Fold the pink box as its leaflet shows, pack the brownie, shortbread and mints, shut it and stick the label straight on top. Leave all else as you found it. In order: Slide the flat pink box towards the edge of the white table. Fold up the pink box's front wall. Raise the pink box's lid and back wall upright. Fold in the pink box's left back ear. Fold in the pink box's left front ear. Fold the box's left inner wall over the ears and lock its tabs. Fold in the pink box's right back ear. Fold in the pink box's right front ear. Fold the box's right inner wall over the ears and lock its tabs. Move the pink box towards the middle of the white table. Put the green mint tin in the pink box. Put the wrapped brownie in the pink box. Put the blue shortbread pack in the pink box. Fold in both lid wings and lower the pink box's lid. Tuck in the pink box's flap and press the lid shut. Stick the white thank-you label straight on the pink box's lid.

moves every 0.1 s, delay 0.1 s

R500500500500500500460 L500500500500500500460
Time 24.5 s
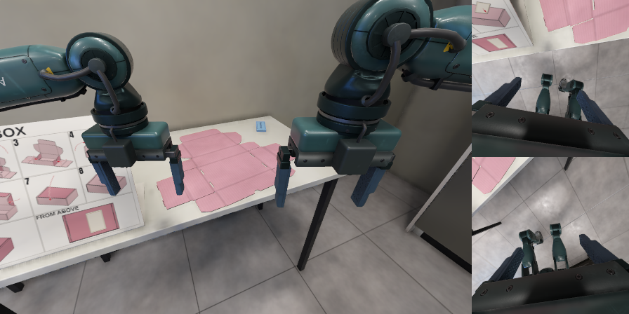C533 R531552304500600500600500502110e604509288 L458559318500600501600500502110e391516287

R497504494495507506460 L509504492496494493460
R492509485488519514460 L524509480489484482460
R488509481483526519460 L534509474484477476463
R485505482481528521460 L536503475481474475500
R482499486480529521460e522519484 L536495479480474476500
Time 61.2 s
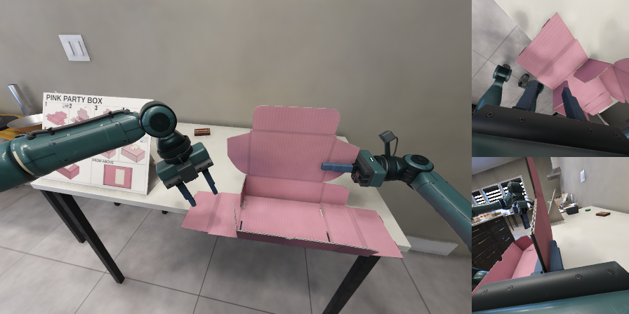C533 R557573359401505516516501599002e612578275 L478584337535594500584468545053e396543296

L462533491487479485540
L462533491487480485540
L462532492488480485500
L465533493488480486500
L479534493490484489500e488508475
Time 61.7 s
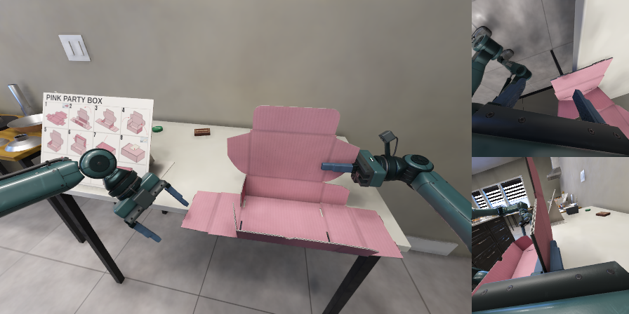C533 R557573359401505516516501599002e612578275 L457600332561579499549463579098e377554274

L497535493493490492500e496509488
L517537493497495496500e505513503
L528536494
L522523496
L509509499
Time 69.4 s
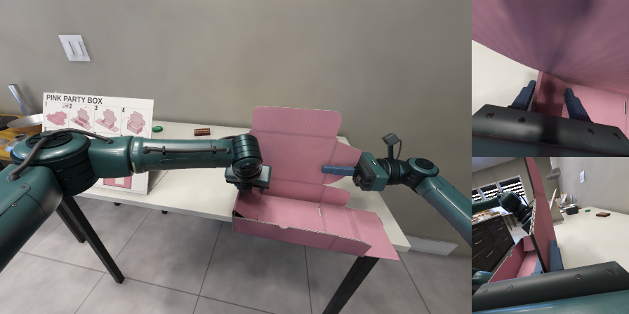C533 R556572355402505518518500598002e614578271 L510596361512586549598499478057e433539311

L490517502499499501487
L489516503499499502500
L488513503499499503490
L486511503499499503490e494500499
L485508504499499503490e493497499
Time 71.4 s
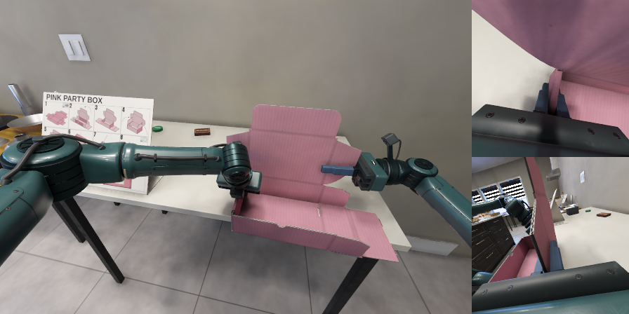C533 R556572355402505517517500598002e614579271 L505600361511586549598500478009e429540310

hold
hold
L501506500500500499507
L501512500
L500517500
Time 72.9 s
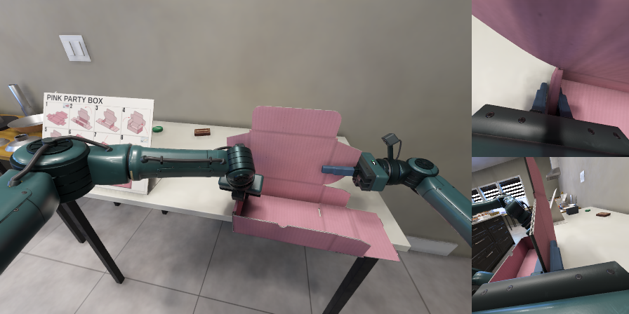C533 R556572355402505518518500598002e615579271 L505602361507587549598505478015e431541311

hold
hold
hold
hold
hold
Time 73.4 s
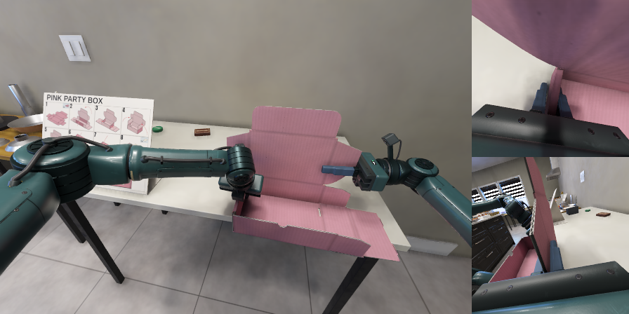C533 R556572355402505518518500598002e615579271 L505602361507587549598505478015e431541311

L498515502502500501500
hold
hold
hold
hold
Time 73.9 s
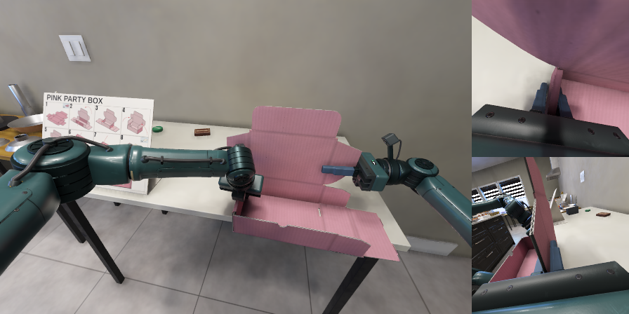C533 R556572355402505518518500598002e615579271 L505602361507587548597505478015e432541311

hold
L498516502
L498518502
hold
hold
hold
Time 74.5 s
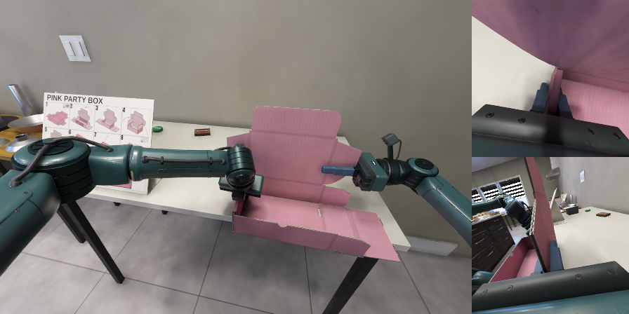C533 R556572355402505518518500598002e615579271 L505603361507587548597505478015e432541311

hold
hold
hold
R501504501498499500526 L499510502502500498492
R502502502 L501504501501500495500
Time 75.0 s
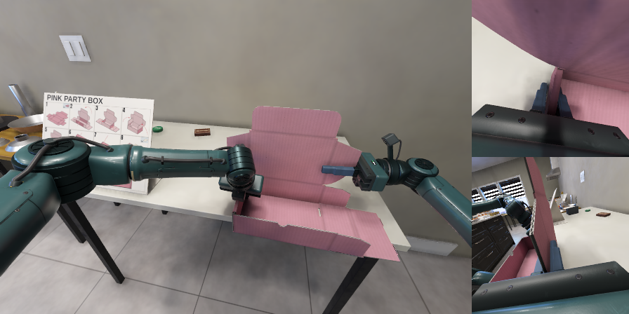C533 R556572355402505518518500598002e615579271 L505603361507587548597505478015e432541311

R502499504499499500500 L501503502
R504498503 L499503502503500498500
R523500499
R543500495 L499504502502499500497
R551500493e510487494
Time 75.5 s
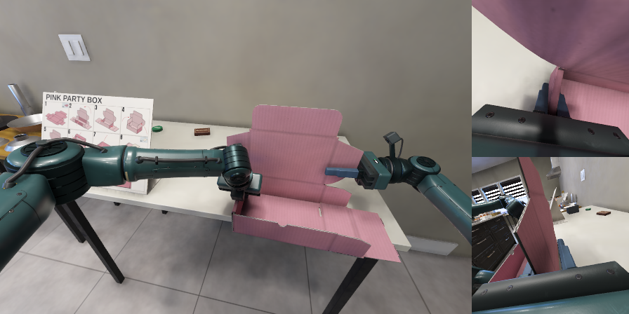C533 R560572355402506516517501599028e615577271 L505602361511587548598499478009e429542310

R546501493498500500471e509487496
R532502496488503501500 L499504501
R518504500478507501500
R509505503473509502500
R505506504472509502500
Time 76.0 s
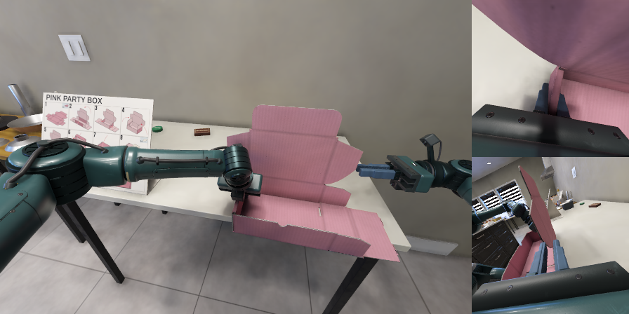C533 R580573353402508520521518596009e619572268 L505602361511587548598500479009e429542310

R503507504471509502500
R503507503471509502500
R504506503472509502500e508488494
R504507503472509502500e507487495
R504506503472509502500
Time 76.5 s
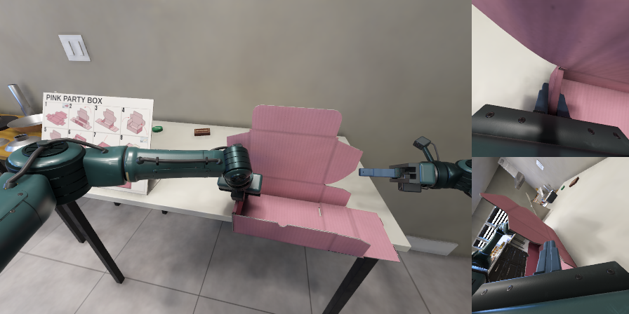C533 R582576355406518529534563569000e623568264 L505602361511587548598500479009e429542310

R503506502472509502500
R503507502472509502500
R504507502471509502500
R504507502471509502500
R504506502472509502500
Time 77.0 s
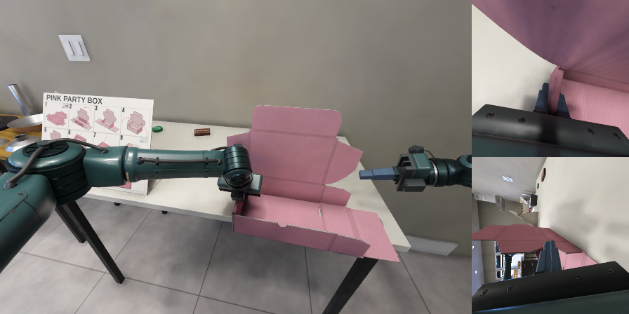C533 R584580356410532531539589522000e625563264 L505602361511587548598500479009e429542310

R504506502472509502500
R503506501472509502500
R503507501471509502500
R503506501471510502500e498491510
R503506501472510502500
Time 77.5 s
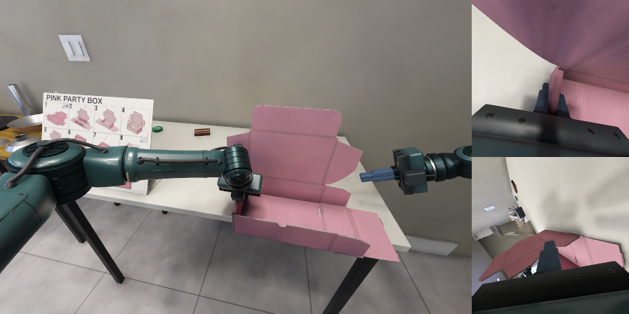C533 R586583356414544525536588468000e624560268 L505602361511587548598500479009e429542310

R503506500475508501500
R499509501491499495500
R495511501508489488500
R494511501517484484500
R494512502519483484500
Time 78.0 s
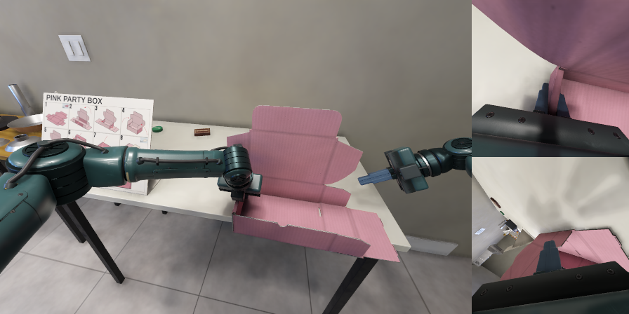C533 R586587357418556516540574446000e622558273 L505602361511587548598500479009e429542310

R493512502519483484500
R491514502518484485500
R484520503511490491500
R477524501504496496500
R480517489503502498500
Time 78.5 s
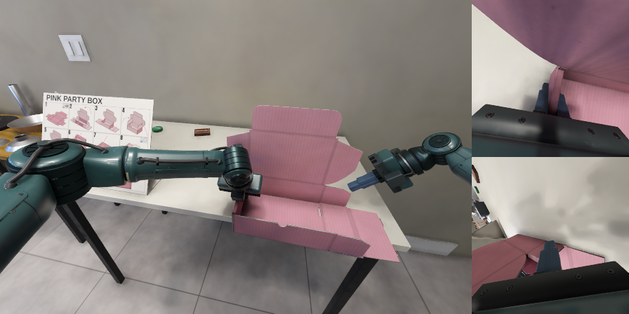C533 R581594358430570515569571485000e621559274 L505602361511587548598500479009e429542310

R487505476505505497500
R490499471506508490500
R486499473507509482500
R479500478507508477500
R474501483507507476500
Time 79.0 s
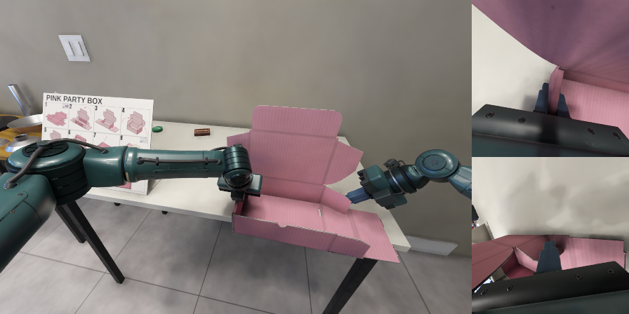C533 R573598347445579528578561484000e629555261 L505602361511587548598500478009e429542310

R472500491507506476500
R471500498507505475500e485507533
R472499507505504474500
R474498514502502475500
R478499522499501480500
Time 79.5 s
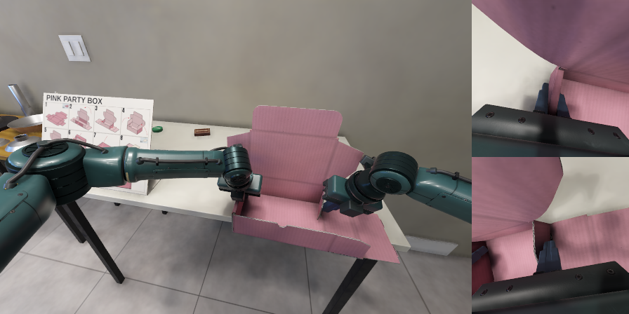C533 R559598343488590543596522480000e623557272 L505602361511587548598500478009e429542310

R482500526498500486500
R490500518498500493500
hold
R500500501500500500500
hold
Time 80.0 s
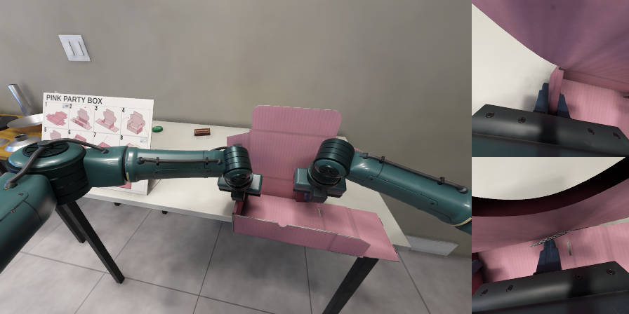C533 R551598352509591541598500479000e610559289 L505602361511587548598500479009e429542310

R500499498499500500500
R496488483493500501500
R494476468488500503500
R501470461486500504500
R512471460486500503500
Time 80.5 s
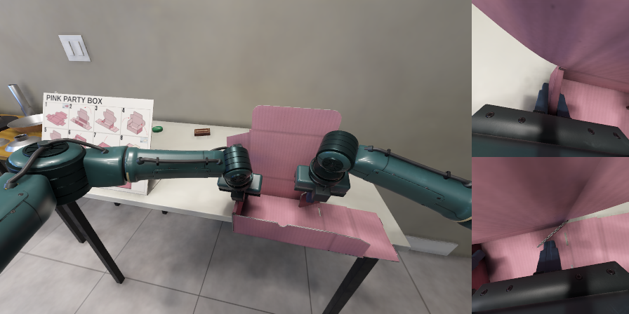C533 R550593345507594533598500479000e610557289 L505602361511587548598500479009e429542310

R518478459487500503500e520480483
R519486456488500502500e524479477
R520494453489500502500e525486471
R519500451490500502500e524492467
R519502451490500502500
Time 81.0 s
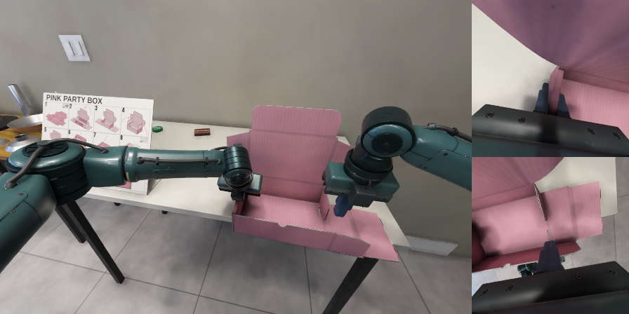C533 R558582323502599512598500480000e620548280 L505602361511587548598500479009e429542310

R518503454490500502500
R512514472
R506525492
R503534507
R504536516
